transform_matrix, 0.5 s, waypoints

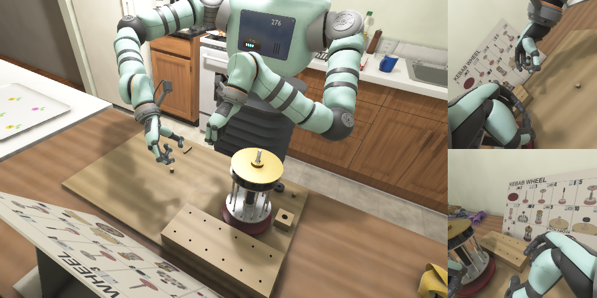R 555 -6 150, -26 74 -62, 96 24 -11, 26, tips 13 13 91, 14 66 92, 5 37 62. L 462 47 154, 0 0 -100, -100 5 0, 5, tips 14 -26 91, 16 -49 92, 5 -37 55. Base. Camera 914 287 541, -71 -34 -62, -48 87 7
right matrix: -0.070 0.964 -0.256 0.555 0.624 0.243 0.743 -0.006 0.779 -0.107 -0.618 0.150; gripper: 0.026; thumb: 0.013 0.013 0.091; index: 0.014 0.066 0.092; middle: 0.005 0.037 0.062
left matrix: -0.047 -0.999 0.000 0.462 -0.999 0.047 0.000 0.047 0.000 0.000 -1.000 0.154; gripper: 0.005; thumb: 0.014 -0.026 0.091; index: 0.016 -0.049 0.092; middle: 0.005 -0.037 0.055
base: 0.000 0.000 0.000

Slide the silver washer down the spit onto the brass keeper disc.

right matrix: -0.070 0.964 -0.257 0.555 0.624 0.243 0.742 -0.005 0.778 -0.109 -0.619 0.150; gripper: 0.025; thumb: 0.013 0.012 0.091
left matrix: -0.010 -1.000 -0.004 0.506 -1.000 0.010 0.002 0.142 -0.002 0.004 -1.000 0.222; gripper: 0.000; thumb: 0.014 -0.031 0.089; index: 0.016 -0.045 0.090
